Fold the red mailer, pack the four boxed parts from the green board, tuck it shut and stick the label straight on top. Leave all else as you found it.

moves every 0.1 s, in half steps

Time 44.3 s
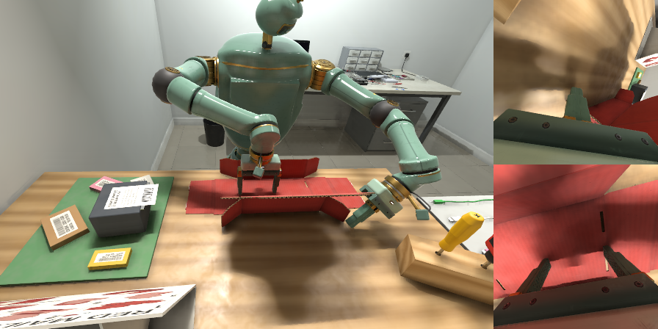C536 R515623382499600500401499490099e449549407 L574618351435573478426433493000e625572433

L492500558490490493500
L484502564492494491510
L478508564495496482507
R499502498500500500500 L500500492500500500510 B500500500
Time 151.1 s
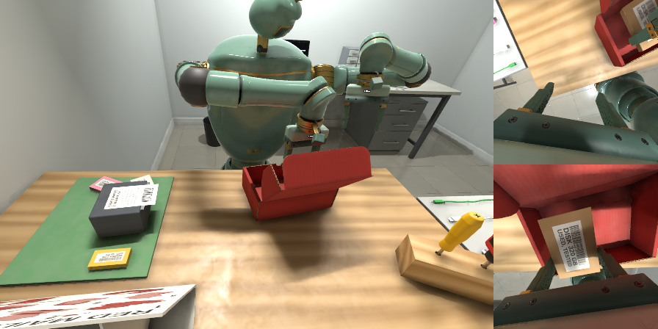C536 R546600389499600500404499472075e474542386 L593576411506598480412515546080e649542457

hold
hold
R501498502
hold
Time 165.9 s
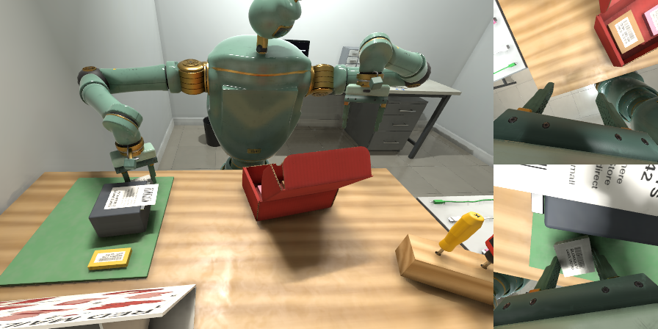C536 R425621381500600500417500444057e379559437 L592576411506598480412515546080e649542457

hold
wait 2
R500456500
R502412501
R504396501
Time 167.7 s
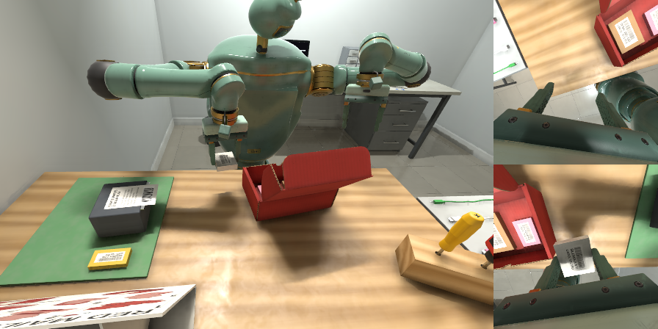C536 R492594382499600500404499471057e418543392 L592576411507598480412515546080e649542457

R627508513501506498500e617498454
R627510515e620500465
R626512519e621502476
R625514521e620508486
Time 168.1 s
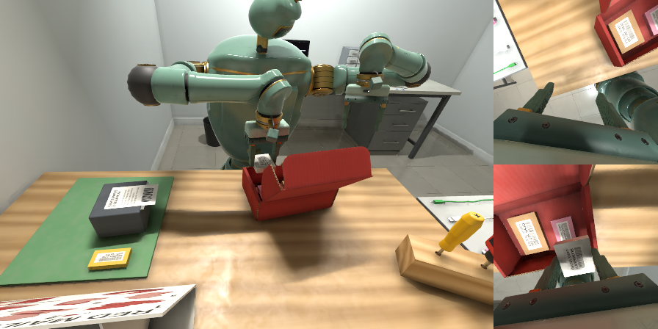C536 R520597385499600501404499473057e445542384 L592576411506598480412515546080e649542457

R626514519
R626514519
R617514519
R573508513
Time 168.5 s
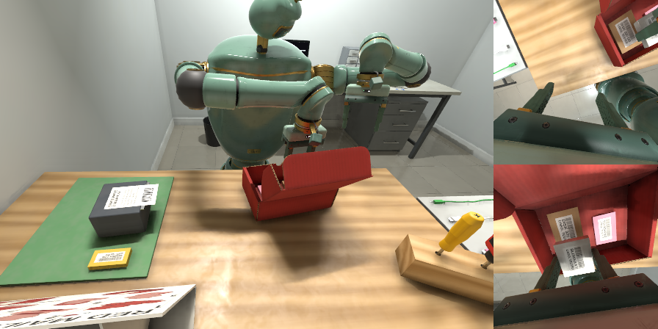C536 R545600389498600501404499472057e472543385 L593576411506598480412515546080e649542457

R526500505
hold
hold
R502536494
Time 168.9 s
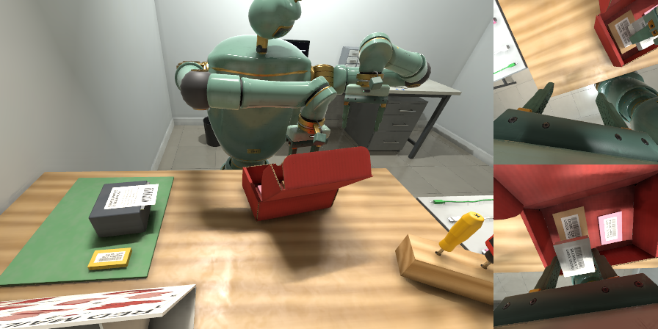C536 R547601389500600500404500472057e474544386 L592576411506598480412515546080e649542457

R503570488e504558493
R502576492
R499564498
R499544502
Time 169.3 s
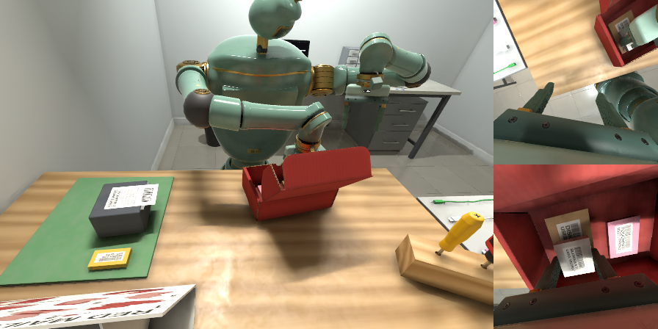C536 R547617387500600500404500472057e475555385 L592576411506598480412515546080e649543457

R499526502
R500512500
R500508500500500500511
hold
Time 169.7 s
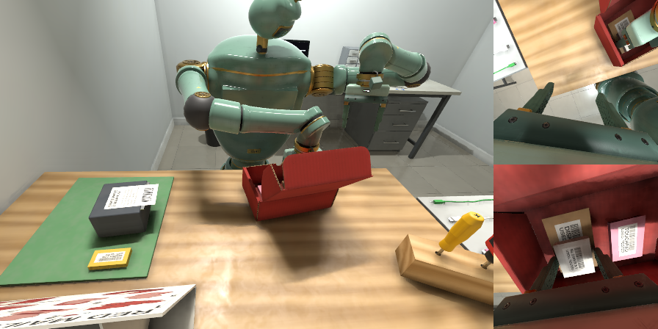C536 R547619387500600500404500472068e475557385 L592576411506598480412515546080e649542457

hold
hold
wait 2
R499458502
R496414505
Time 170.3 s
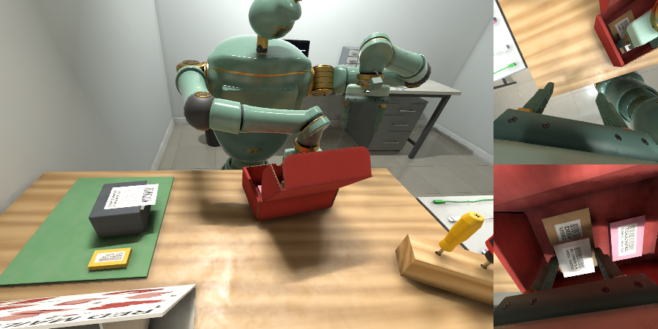C536 R547616387500600500404500472068e475555385 L592576410506598480412515546080e649543457

R486394513
R468400518
R430432505e433458493
R393468488502500501497
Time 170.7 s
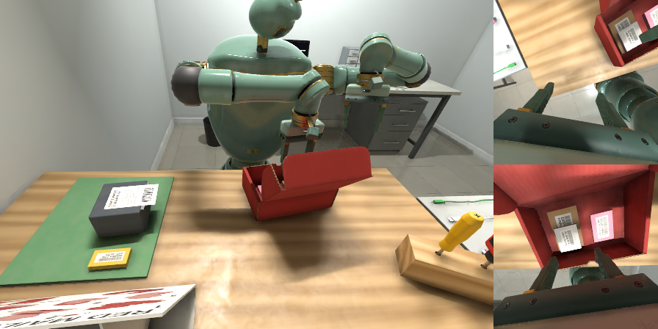C536 R539596389500600499404500472068e466541384 L593576411506598480412515546080e649542457

R375490479
R374494477
R374496477499500502500
R374498475499498502500e379512522
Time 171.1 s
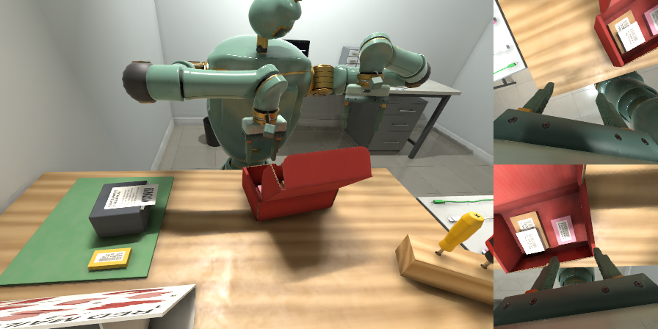C536 R512594384501600500404501472065e439541385 L592576411506598480412515546080e649543457

R377498463501488502500e386526528
R383498450501478502500
R393500436499464502500
R399500423499452502500
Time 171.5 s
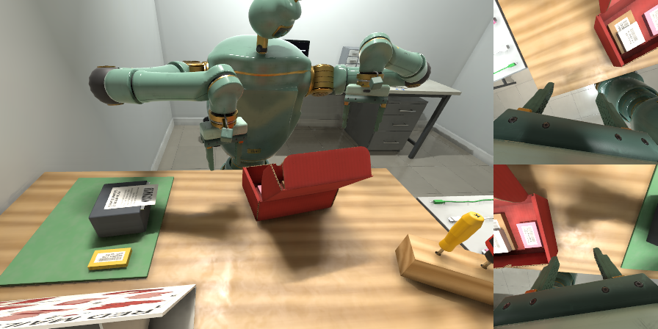C536 R487594374501600500410501457065e416547392 L592576411506598480412515546080e649542457

R404502414499444502500
R407502411499442502500
R407502411498442501500
R407502411498442501500e488536507
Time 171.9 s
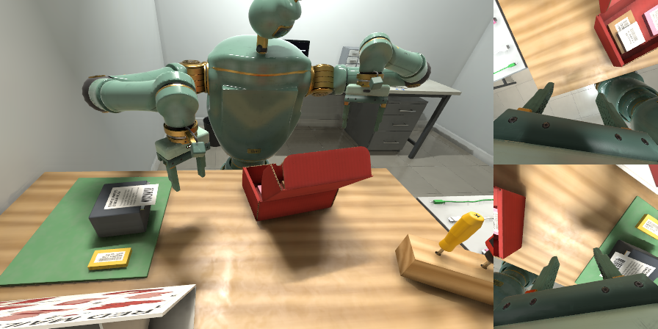C536 R466594355501600501436501423065e408554396 L592576411506598480412515546080e649542457

R405500411498442501500e501534498
R407500409498440501500
R407500409498440501500
R407502411495442503500
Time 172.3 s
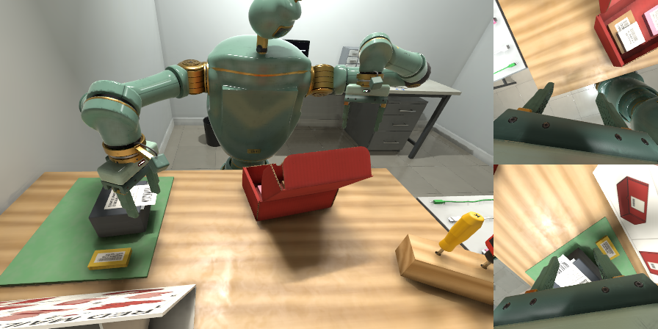C536 R446593335501600501476501403065e410560395 L592576411506598480412515546080e649542457

R410502414495444503500
R415502420497448503500
R444504449498466501500
R478504483498486501500
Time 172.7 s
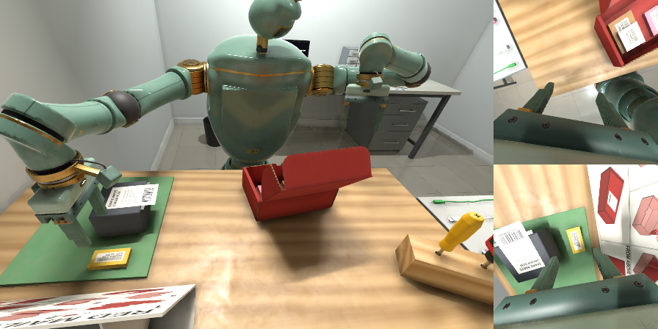C536 R429594320502600501511501401065e422560388 L592576410506598480412515546080e649542457

hold
hold
R500500500499500502500
hold
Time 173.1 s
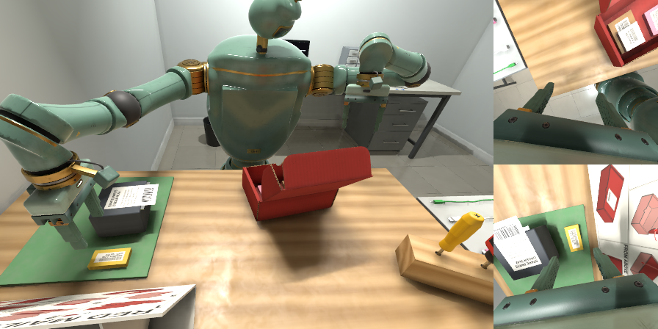C536 R428594319500600500513500401065e422560388 L592576411506598480412515546080e649542457

hold
R499544504
R496588507
R496604505
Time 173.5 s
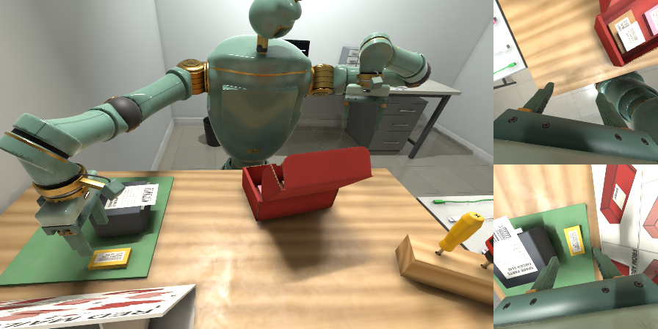C536 R428604320500600500513500401065e420566390 L592576411506598480412515546080e649542457

R498594501
R499572502
R499550502
R500524500
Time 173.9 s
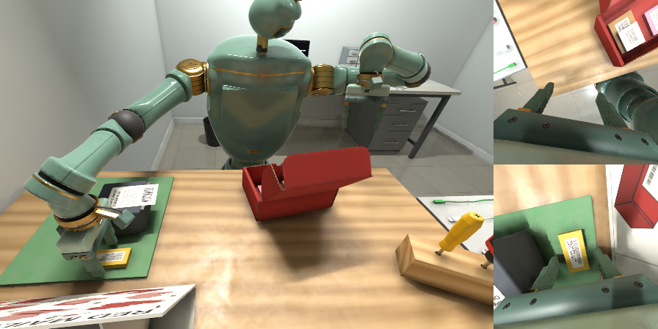C536 R428620320500600500513500401065e420575391 L592576411506598480412515546080e649542457

R500506500
hold
R499498502500500500461
hold
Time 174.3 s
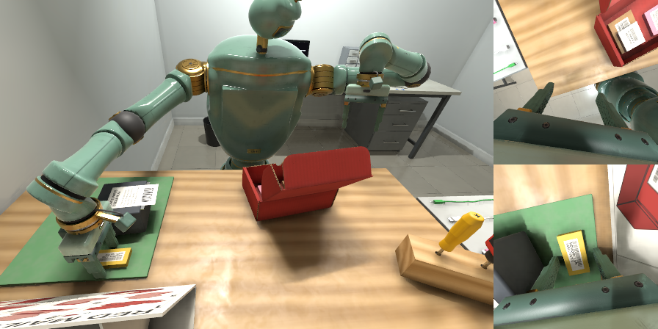C536 R428621320500600500513500401048e420575392 L592576411506598480412515546080e649542457

hold
hold
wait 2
R499456502
R501414502
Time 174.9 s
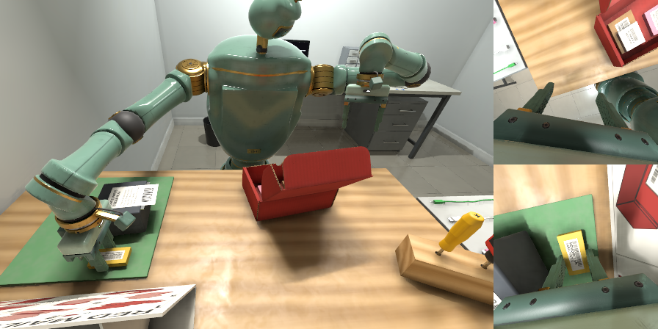C536 R428618320500600500513500401038e419574391 L592576410506598480412515546080e649542457

R503398505
R508400509500504500500
R528416527500518500500
R551436548502532501500
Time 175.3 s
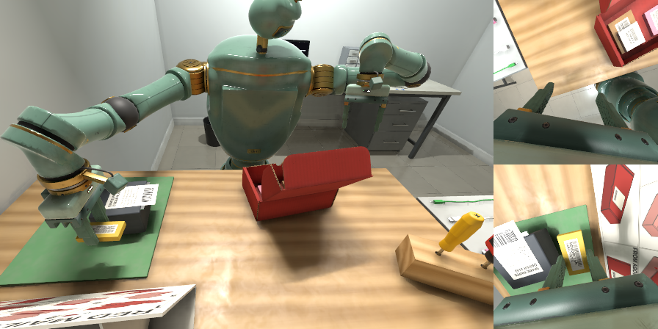C536 R431597323500600499507499400038e417564391 L592576410506598480412515546080e649542457

R572466570502544501500
R585490582502554499500
R589502590505558497500
R591504590505558497500
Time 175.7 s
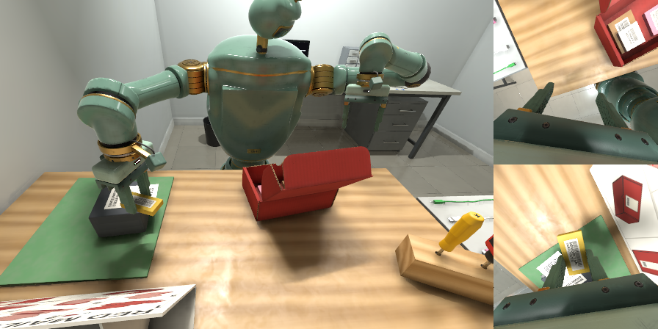C536 R448593339499600499469498405038e408560396 L592576411506598480412515546080e649542457

R593502591503558497500
R591502588503556497500
R591502588503556497500
R591502588502558499500e525474484
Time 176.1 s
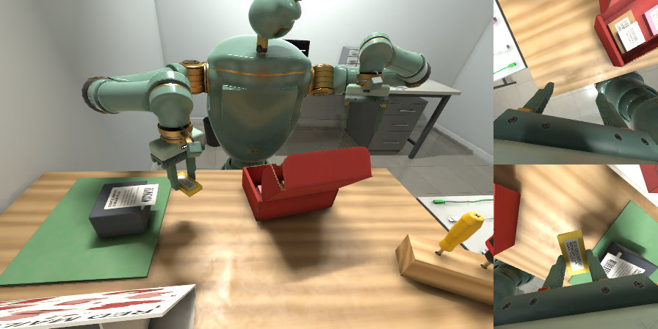C536 R468593358500600499432499427038e408553396 L592576411506598480412515546080e649542457

R593500589502558499500
R594502587502556499500
R597504577502550499500
R604508565502542499500
